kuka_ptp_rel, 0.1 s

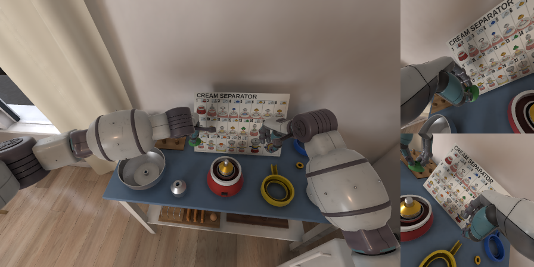R joints 12 48 11 111 52 -73 0, 586 -497 186, -1 0 -100, 99 16 -1, 26, tips 21 35 153, 34 82 154, 9 81 154. L joints 78 10 -86 94 28 -83 79, 672 -202 174, 3 0 -100, -99 10 -3, 15, tips 21 -40 153, 34 -76 155, 9 -76 154. Torso joints 541. Base. Camera 147 -222 810, 65 -1 -76, -8 -99 -6

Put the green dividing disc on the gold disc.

R: PTP_REL {A1 -0.04, A2 -0.03, A3 -0.06, A4 -0.03, A5 -0.05, A6 0.01, A7 0.00}
R: GRIP(26.6)
L: PTP_REL {A1 -0.06, A2 -1.28, A3 -0.35, A4 0.87, A5 -0.19, A6 -0.78, A7 -0.07}
L: GRIP(0.8)
